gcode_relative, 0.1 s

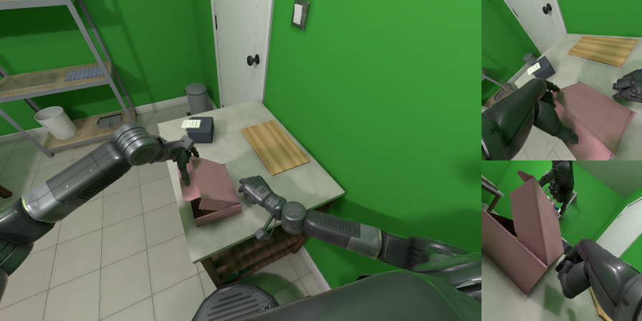R 435 -117 49, 57 30 -76, 67 36 65, 0, tips 21 44 80, 17 47 124, 6 44 74, -10 40 66, -22 38 60. L 480 33 175, -11 -20 -97, -94 34 4, 71, tips 15 12 123, 15 -106 124, 6 -44 75, -10 -40 66, -22 -39 60. Base. Head -15 49. Camera 69 -20 648, 64 -17 -75, -25 -97 0

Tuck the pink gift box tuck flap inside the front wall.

T1 G91 G1 X-0.4 Y0.1 Z0.2
T2 G91 G1 X-0.4 Y0.1 Z0.2 A0.0 B0.0 C0.0 S71.5
